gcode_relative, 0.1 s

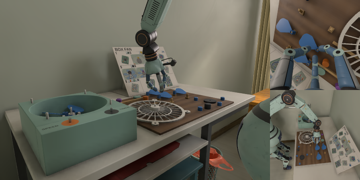R 532 -167 68, -2 -34 -94, 2 94 -34, 26, tips 0 -21 146, 18 10 147, -18 11 147. Base. Camera -65 481 255, 75 -62 -22, -64 -77 -2

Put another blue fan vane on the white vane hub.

G91 G1 X-0.1 Y-0.1 Z-0.9 A0.0 B0.0 C0.0 S26.7
